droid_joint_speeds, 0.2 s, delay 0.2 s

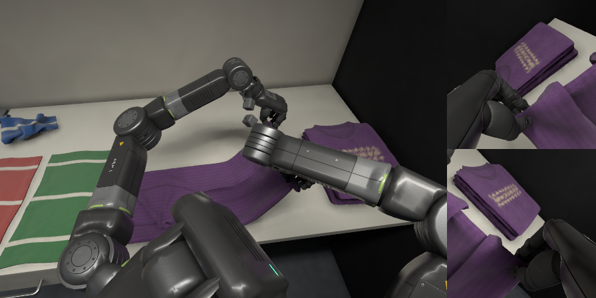R joints 136 10 -102 102 88 -103 122, 479 -25 998, 7 -6 -100, 79 -61 9, 3, tips 16 32 125, 21 50 126, 5 50 126, -13 49 122, -28 49 109. L joints 107 32 -73 73 99 -70 -14, 628 98 997, 4 -7 -100, -56 82 -8, 3, tips 15 -33 125, 22 -51 126, 3 -52 126, -13 -48 122, -27 -49 109. Torso joints 172. Base. Camera 65 -58 1525, 57 34 -75, 51 -86 0

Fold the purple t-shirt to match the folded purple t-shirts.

[0.02, 0.00, 0.01, 0.02, 0.01, -0.01, 0.03, 1.00, 0.000, 0.000, 0.000, 0.000, 0.000, 0.000, 0.000, 0.000, 0.000, 0.000, 0.000, 0.000, 0.000, 0.000, 0.000, 0.00, 0.04, 0.01, 0.09, -0.02, 0.03, 0.04, 1.00, 0.000, 0.000, 0.000, 0.000, 0.000, 0.000, 0.000, 0.000, 0.000, 0.000, 0.000, 0.000, 0.000, 0.000, 0.000, 0.000, -0.065, 0.072, 0.00]
